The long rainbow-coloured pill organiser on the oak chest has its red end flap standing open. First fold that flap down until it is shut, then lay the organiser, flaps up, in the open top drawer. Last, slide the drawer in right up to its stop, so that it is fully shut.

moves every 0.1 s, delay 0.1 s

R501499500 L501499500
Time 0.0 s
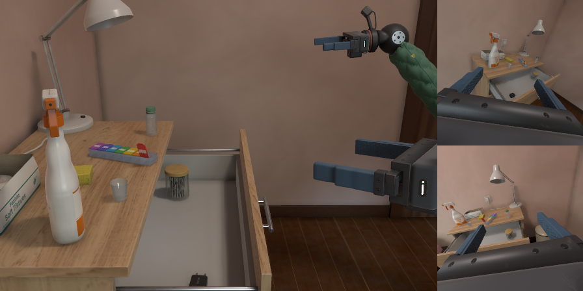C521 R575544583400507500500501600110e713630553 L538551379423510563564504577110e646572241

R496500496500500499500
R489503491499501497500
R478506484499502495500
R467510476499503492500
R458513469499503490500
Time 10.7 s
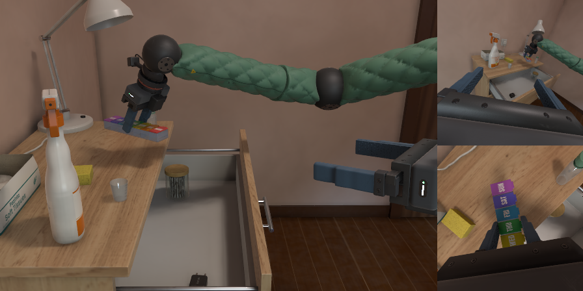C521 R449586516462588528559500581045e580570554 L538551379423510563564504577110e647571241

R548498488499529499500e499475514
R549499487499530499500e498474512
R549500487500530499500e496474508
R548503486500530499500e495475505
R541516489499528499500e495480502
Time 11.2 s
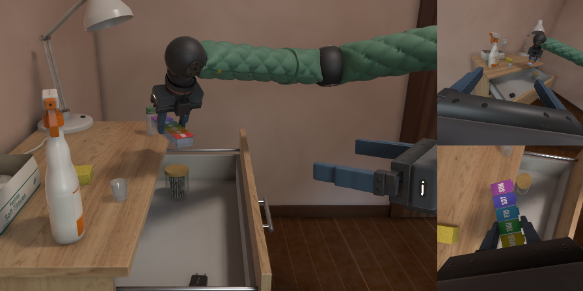C521 R473586509480588543591501540045e582556564 L538551379423510563564504577110e647571241

R534530491499527499500e494484499
R522543495500522499500e492487495
R509547499500515499500e491494491
R503537501499510500500e493504490
R502525500499506500500
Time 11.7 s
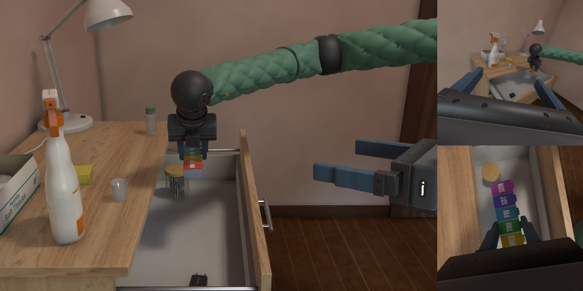C521 R485603506498588547600500505045e580548565 L538552379423510563564504577110e647571241

R502511500
hold
R501499501
hold
hold
hold
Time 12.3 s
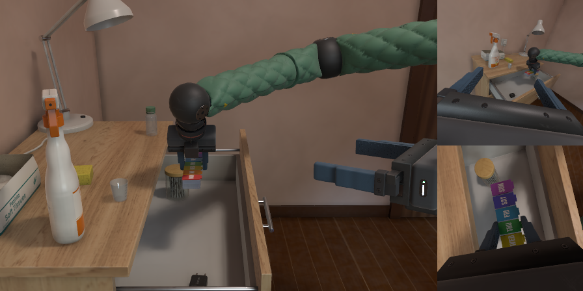C521 R485610506500588547600500500045e580550564 L538551379423510563564504577110e647571241

R501508501
R501520501
R501536501
R501546501
R501553501
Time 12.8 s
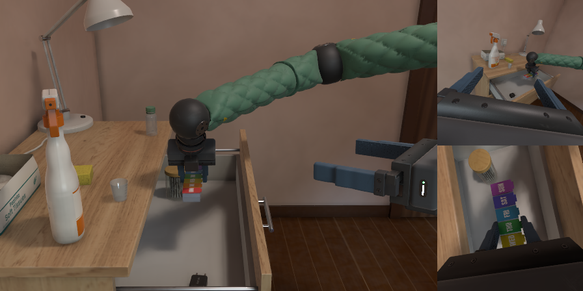C521 R485621506501588547600499500045e580554563 L538551379423510563564504577110e647571241

R501555501500500501500
R501552500
R501545500
R501531500e497513487
R502523500
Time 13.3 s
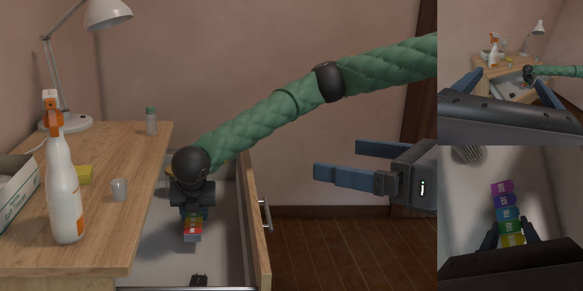C521 R485648506500588547600500500045e581566557 L538551379423510563564504577110e647571241

R500513501
R501511501
R501506501
hold
hold
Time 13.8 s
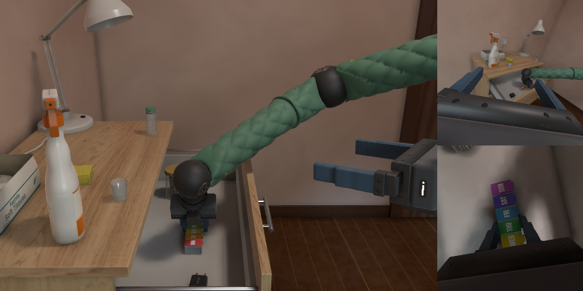C521 R485654506500588547600500500045e581569555 L538551379423510563564504577110e647571241

R501499500500500500518
hold
hold
hold
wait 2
R500489501500499500500
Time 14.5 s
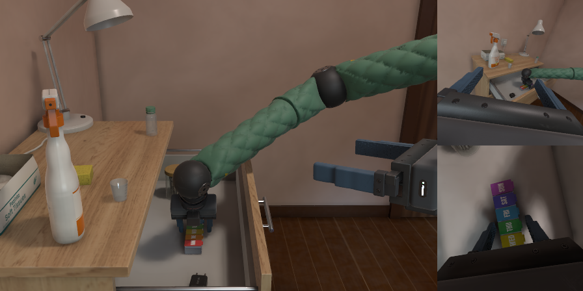C521 R485654506500588547600500500063e581569555 L538552379423510563564504577110e647571241

R500476501500498500500
R500461501500496500500
R500450501501495501500
R500443501501494501500
R500440501501494500500
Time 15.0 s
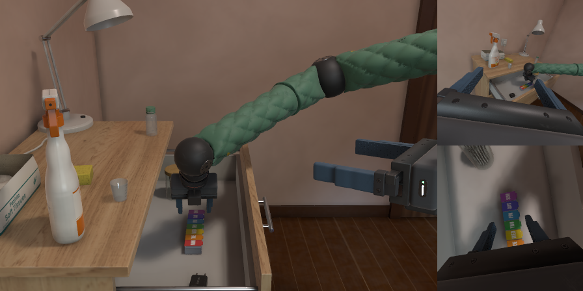C521 R485637506496588547600501506063e581562560 L538551379423510563564504577110e647571241

R501438501500493500500
R505440500500490501479e500471513
R515451501501484501500e508474520
R525462501502478502460
R534478501503474502479
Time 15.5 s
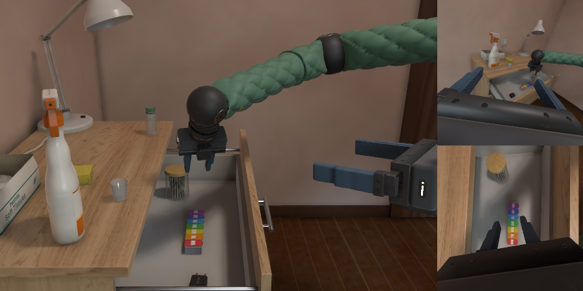C521 R489609506485587547596502528031e583548569 L538552379423510563564504577110e647571241

R538490500503473502477
R540499499502473502500
R541501499502472502500
R541502499502472502500e534493529
R542502498502472502500e535491528
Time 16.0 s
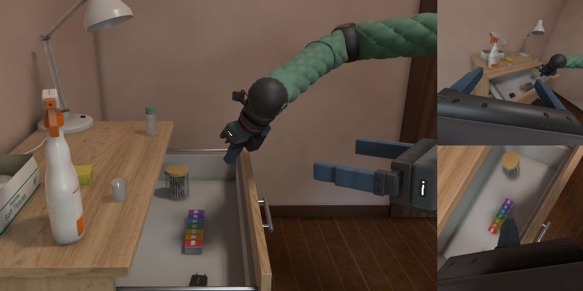C521 R509605505460584537571503570000e600543586 L538551379423510563564504577110e647571241

R542501498502472502500
R540504498502472502500 L501499500
R536515497502471503500
R527526496502472503500
R515537497502476502500e519506508
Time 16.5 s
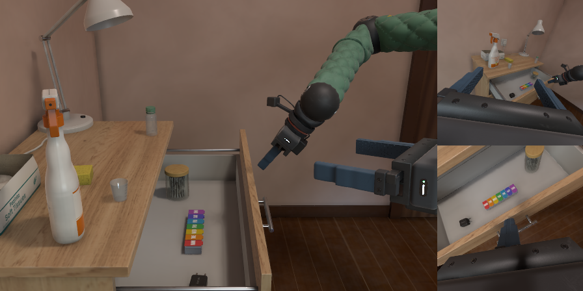C521 R529610503442580514527502596000e621539601 L538551379423510563564504577110e647571241

R503541498501482501500e508508503
R498535499501487501500e501508499
R499523499500492501500 L501499499
R500509500500496501500
R502502500500499500500
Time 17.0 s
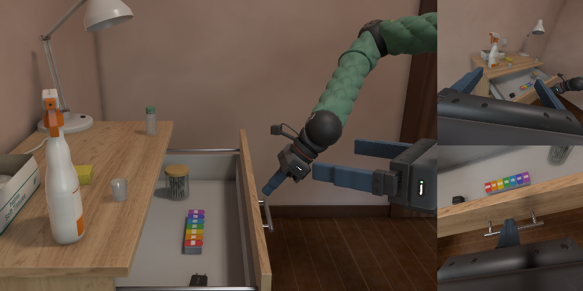C521 R530626502438579501501500600000e627542603 L537552379423510563564504577110e647571241

R501499500
L501499500
hold
hold
R500498499
hold
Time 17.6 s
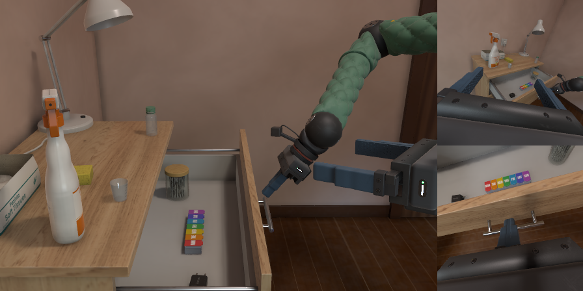C521 R530627502439579500500500600000e627542603 L538552379423510563564504577110e647571241

hold
hold
R493498500
R485498500
R480499500
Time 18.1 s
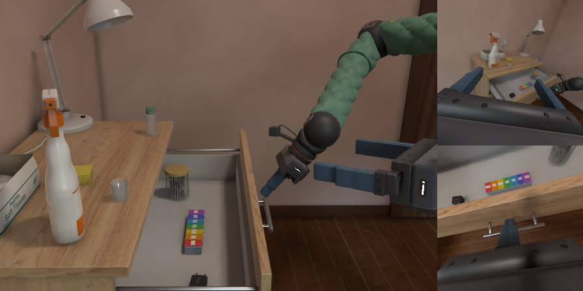C521 R528627502438579500500500600000e627543603 L538551379423510563564504577110e647571241

R478499499
R470499500e480502489
R458499500e473501485
R449499500e470503482
R445498500e470504481
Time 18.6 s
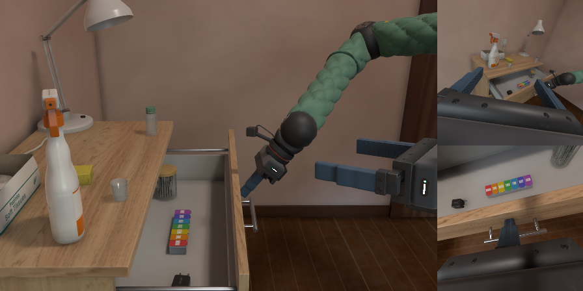C521 R513627502439579500500500600000e619543599 L538551379423510563564504577110e647571241

R442498500e467503478
R443498500e467502477
R445497500e468503476
R445497500e468505474
R447497500e469503474
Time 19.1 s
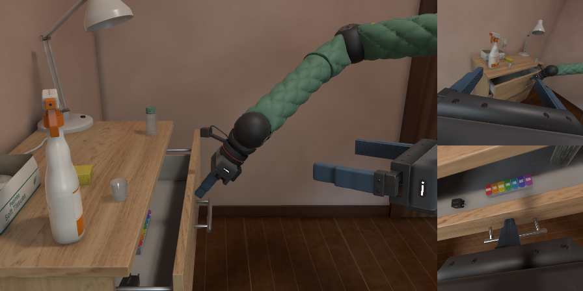C521 R485627502439580500500500600000e604544589 L538552379423510563564504577110e647571241

R451497500e472503475
R462497500e478504479
R472497501e483504483
R483497501e488502488
R488497501
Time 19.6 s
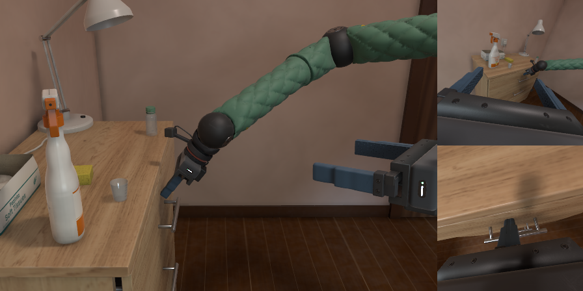C521 R465627502439579500500500600000e592545579 L538552379423510563564504577110e647571241

R490497501
R490497500
hold
hold
R494497501
hold
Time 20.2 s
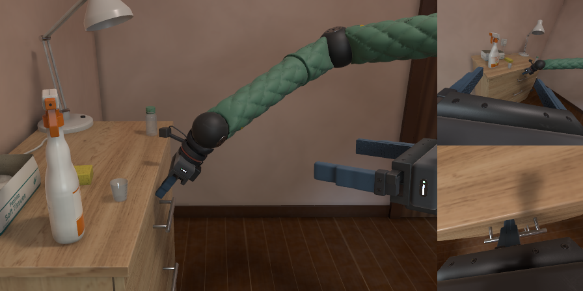C521 R462627502440580500501500600000e590545577 L538551379423510563564504577110e647571241

R496496501
R504494501
R516489501500500502540
R534482500500500502540e516492517
R545474501500500501540
R547469501500500501540
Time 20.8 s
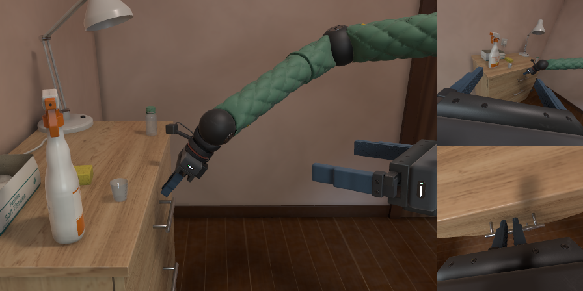C521 R469624502439579500500500600024e594543581 L537552379423510563564504577110e647571241

R543471501500500500540
R532477500500500499540 L500499500
R520485500500500499528
R511492500
hold
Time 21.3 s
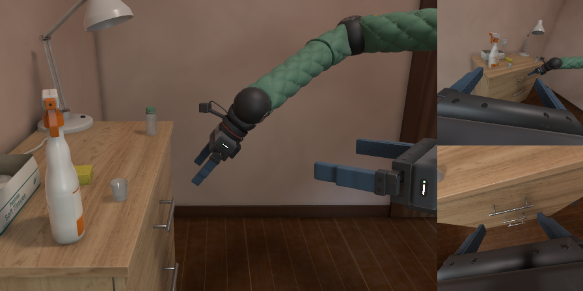C521 R487611502438579500500500600110e605538591 L538551379423510563564504577110e647571241

hold
hold
hold
hold
hold
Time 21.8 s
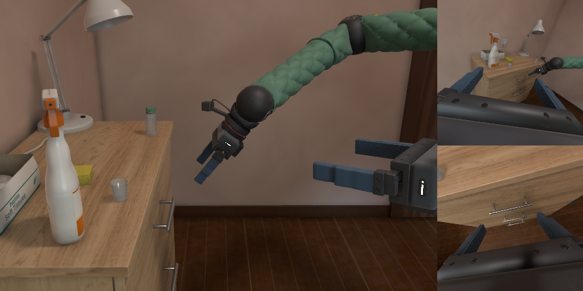C521 R488611502439579500501500600110e606537592 L538551379423510563564504577110e647571241

hold
hold
hold
hold
hold
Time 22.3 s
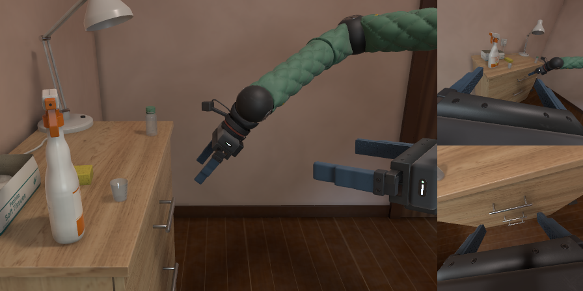C521 R488611502439579500501500600110e606537592 L538551379423510563564504577110e647571241

done
